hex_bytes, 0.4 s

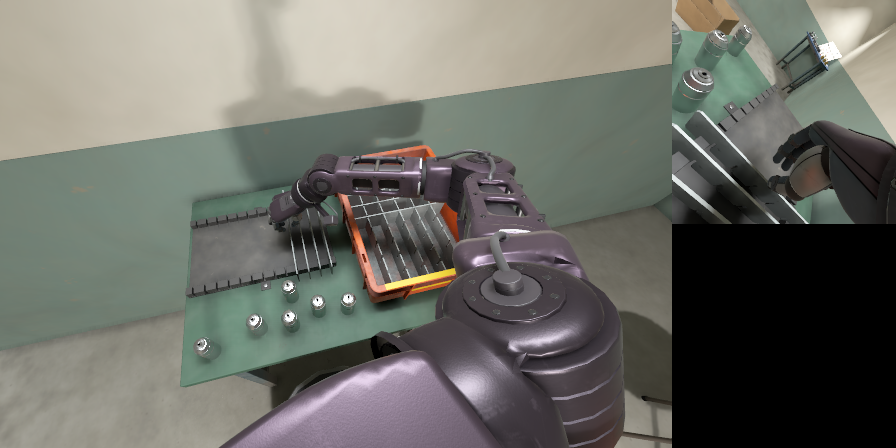R -118 561 375, -5 98 20, -97 0 -23, 14, tips 12 26 105, 20 53 106, 5 53 106, -8 34 55, -18 33 50. Base. Head -33 56. Camera 661, 0 83 56, 100 0 0

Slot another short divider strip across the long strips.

8188098747FF8037F3D34800800800800800800800800800800800800800800800800800800800800
